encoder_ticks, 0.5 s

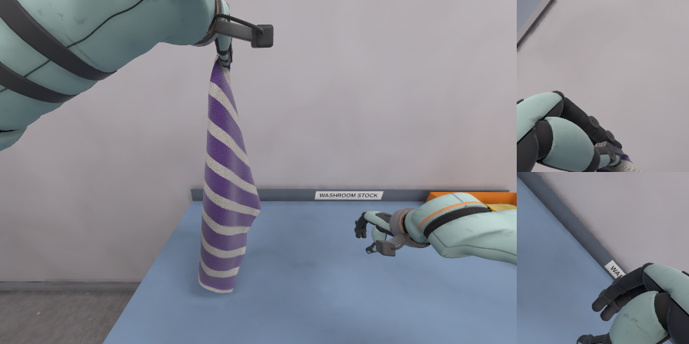R joints 106 94 -84 131 83 -73 93, 514 -254 1010, 17 0 -99, 99 0 17, 26, tips 12 20 105, 18 59 105, 3 59 106. L joints 128 51 -56 94 68 -103 96, 578 61 1391, 82 0 -57, -57 0 -82, 0, tips 12 -34 105, 18 -40 105, 3 -41 106. Torso joints 177. Base. Head 0 12. Camera 205 1 1328, 91 0 -40, 0 -100 0
3257,3112,1095,3535,2987,1216,3104,26,12,20,105,18,59,105,3,59,106,3502,2625,1412,3118,2821,875,3144,0,12,-34,105,18,-40,105,3,-41,106,177,0,0,2048,2048,2179

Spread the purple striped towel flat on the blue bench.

3258,3111,1095,3535,2988,1214,3106,27,12,20,104,18,59,105,3,59,106,3502,2627,1412,3121,2821,873,3146,0,19,-73,80,14,-14,89,4,-27,97,177,0,-151,2048,2048,2179
